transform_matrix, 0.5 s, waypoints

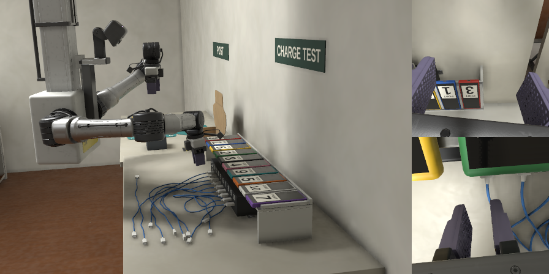R 540 -33 83, 10 4 -99, 32 -95 -1, 25. L 330 207 347, 0 0 -100, 0 100 0, 94. Base. Camera 685 -1866 613, -6 97 -23, 100 5 -3
right matrix: 0.942 0.319 0.101 0.540 0.317 -0.948 0.042 -0.033 0.109 -0.007 -0.994 0.083; gripper: 0.025
left matrix: -1.000 0.000 0.000 0.330 0.000 1.000 0.000 0.207 0.000 0.000 -1.000 0.347; gripper: 0.094
base: 0.000 0.000 0.000

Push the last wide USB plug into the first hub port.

right matrix: 0.601 0.797 0.059 0.427 0.792 -0.604 0.085 -0.009 0.103 -0.004 -0.995 0.103
